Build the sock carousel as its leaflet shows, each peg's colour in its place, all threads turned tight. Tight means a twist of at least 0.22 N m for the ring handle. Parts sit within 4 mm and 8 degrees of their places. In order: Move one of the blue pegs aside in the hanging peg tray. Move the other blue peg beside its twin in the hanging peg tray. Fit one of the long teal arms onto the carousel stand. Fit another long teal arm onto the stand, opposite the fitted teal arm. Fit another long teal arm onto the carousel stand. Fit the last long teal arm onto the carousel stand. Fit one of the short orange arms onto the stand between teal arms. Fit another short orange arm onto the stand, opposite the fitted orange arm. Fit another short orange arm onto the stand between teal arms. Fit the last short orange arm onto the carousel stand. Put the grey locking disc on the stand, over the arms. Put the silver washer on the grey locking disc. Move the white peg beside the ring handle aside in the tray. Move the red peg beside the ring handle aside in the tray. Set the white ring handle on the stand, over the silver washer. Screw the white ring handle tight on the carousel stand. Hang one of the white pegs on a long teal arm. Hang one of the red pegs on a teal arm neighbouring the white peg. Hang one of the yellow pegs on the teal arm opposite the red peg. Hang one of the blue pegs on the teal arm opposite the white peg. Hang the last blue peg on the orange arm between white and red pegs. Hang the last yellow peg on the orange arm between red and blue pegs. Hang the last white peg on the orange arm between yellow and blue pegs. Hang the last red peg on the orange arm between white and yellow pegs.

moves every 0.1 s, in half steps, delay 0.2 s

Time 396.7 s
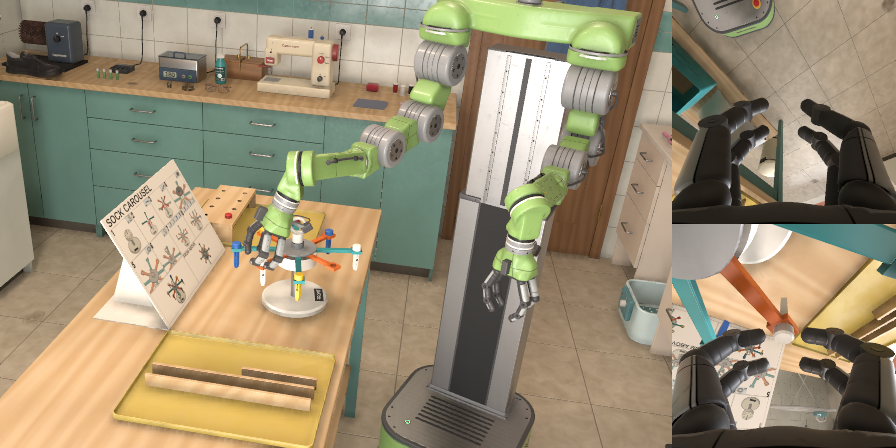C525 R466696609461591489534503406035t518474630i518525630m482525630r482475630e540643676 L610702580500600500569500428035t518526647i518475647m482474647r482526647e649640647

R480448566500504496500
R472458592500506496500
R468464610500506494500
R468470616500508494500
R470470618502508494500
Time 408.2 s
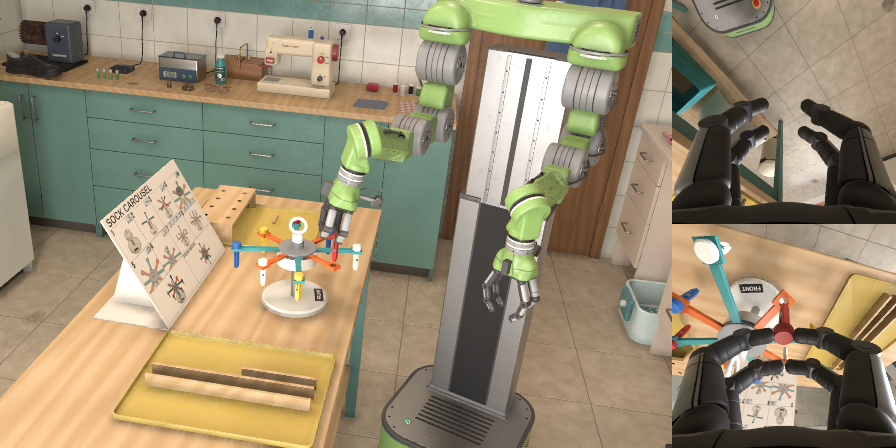C525 R507681613474597499508501400017t519484631i518516630m482508627r482492627e558636681 L610702580500600500569500428035t518526647i518475647m482474647r482526647e649638647

hold
R500500502t500504498i501494498m500502501r500499501
Rr500498501
Rt500503499i501495498m500502501
Ri501495498
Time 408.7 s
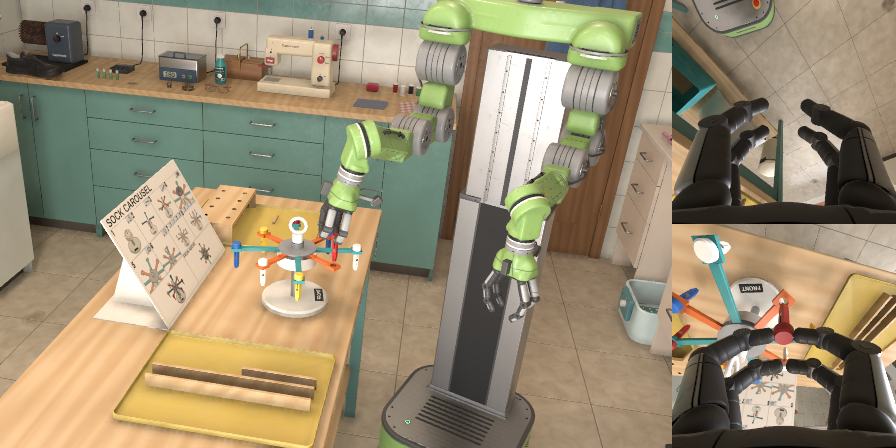C525 R507681613474597499508501400017t519484631i518517631m482510628r482490628e558636681 L610702580500600500569500428035t518526647i518475647m482474647r482526647e649638647

hold
Ri501494497
R502502502500500502500t499504498i501493497
R502506502i501493497m500499500r500501500
R502512504500500502500t500505497m500499499r500501499
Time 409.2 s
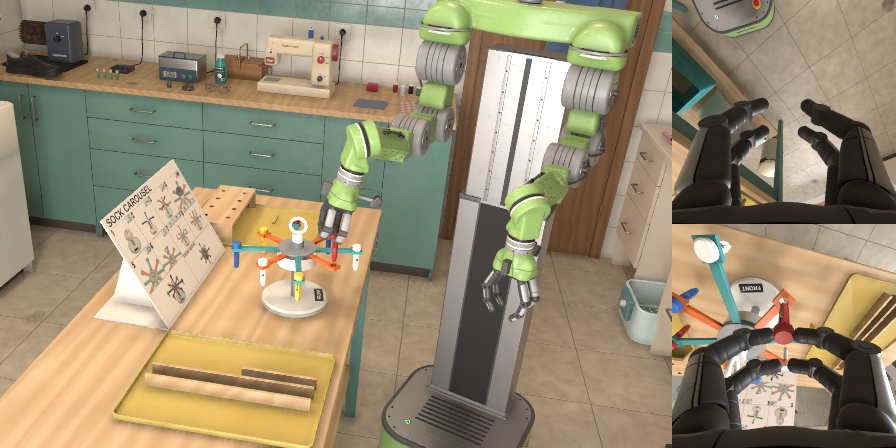C525 R507681613474596499508501400017t519483631i518517631m482511629r482489629e558637682 L610702580500600500569500428035t518526647i518475647m482474647r482526647e649638647

R500518504498500502500i501492496m500498499
R500530502498500502500m500499499r500501499
R502542502i501492496
R502548502t500505497i501492496m500499499
R500550502r500501500
